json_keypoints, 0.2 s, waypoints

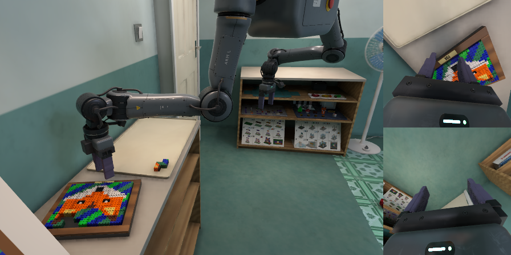R 267 -379 29, 0 0 -100, 0 100 0, 94. L 247 608 63, 0 0 -100, -100 0 0, 52. Base. Camera -404 839 481, 67 -62 -40, -69 -72 -2
{"right": {"points": [266.9, -379.0, 149.3, 267.0, -436.2, 29.4, 267.0, -322.2, 29.3]}, "left": {"points": [247.6, 607.7, 182.7, 211.2, 608.0, 62.7, 283.7, 608.3, 62.6]}, "base": [0.0, 0.0, 0.000]}

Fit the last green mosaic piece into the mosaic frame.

{"right": {"points": [266.3, -378.9, 149.2, 266.3, -436.0, 29.2, 266.4, -322.0, 29.2]}, "left": {"points": [252.6, 569.0, 181.5, 218.3, 557.2, 61.6, 286.5, 581.7, 61.5]}}
